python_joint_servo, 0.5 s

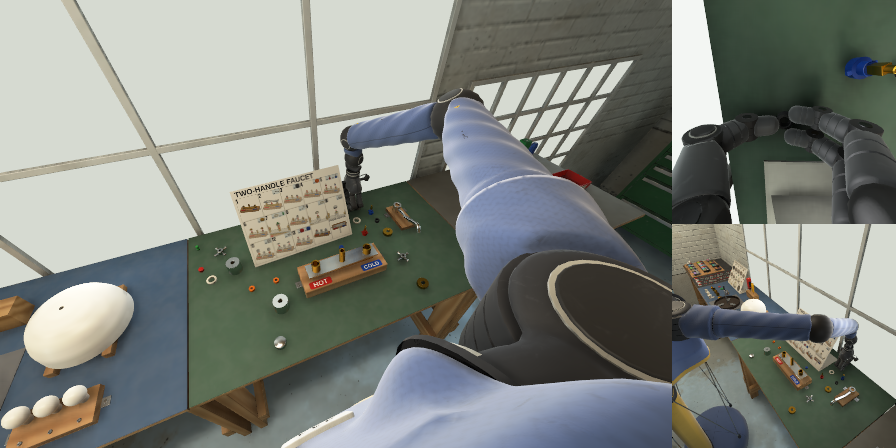R joints 87 49 -120 61 -59 13 -61, 847 -639 10, 0 1 -100, -98 22 0, 8, tips 0 -18 159, 15 14 161, -15 11 160. Torso joints 863. Base. Camera 125 -55 831, 58 -40 -71, -57 -82 0
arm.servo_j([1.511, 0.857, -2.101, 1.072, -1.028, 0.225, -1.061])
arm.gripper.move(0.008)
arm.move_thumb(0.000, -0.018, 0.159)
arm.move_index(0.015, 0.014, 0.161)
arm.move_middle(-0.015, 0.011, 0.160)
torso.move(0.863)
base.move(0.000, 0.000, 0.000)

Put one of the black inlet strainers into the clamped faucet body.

arm.servo_j([1.598, 0.924, -2.136, 1.214, -1.052, 0.195, -1.014])
arm.gripper.move(0.000)
arm.move_thumb(0.000, -0.015, 0.158)
arm.move_index(0.015, 0.010, 0.160)
arm.move_middle(-0.015, 0.010, 0.159)
torso.move(0.857)
